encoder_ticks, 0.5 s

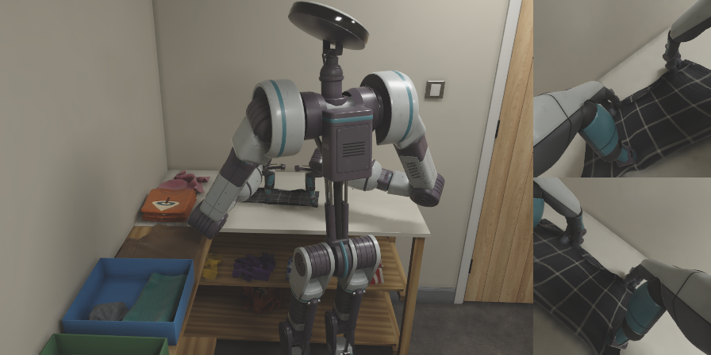R joints 22 36 -43 119 2 -85 66, 539 -163 819, 1 0 -100, 96 -29 1, 106, tips 21 -3 152, 30 121 153, 6 125 152. L joints 29 23 -41 105 19 -69 21, 614 19 820, 0 0 -100, -91 41 0, 93, tips 21 -4 153, 31 -126 152, 6 -110 154. Torso joints 561. Base. Camera -1352 651 1815, 87 -28 -41, -30 -95 0
2294,2463,1563,3397,2068,1081,2797,106,21,-3,152,30,121,153,6,125,152,2383,2315,1580,3240,2266,1259,2291,93,21,-4,153,31,-126,152,6,-110,154,561,0,0,2048

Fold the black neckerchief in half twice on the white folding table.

2299,2462,1566,3384,2073,1090,2793,63,22,27,153,30,99,156,6,112,155,2391,2307,1579,3225,2268,1260,2288,103,22,3,152,30,-117,154,6,-122,154,561,0,0,2048
